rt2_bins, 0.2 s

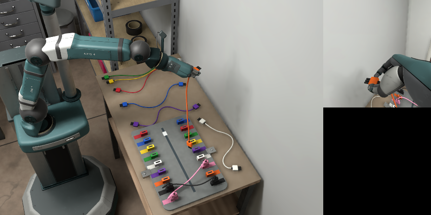R 304 621 463, -26 72 -64, 94 34 0, 11, tips 16 29 124, 15 64 125, 6 45 62. Base. Camera 1191 123 1434, -60 24 -76, 38 92 0

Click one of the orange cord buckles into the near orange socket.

0 128 128 128 128 128 128 255 128 128 128 128 128 128 128 128 128 138 128 128
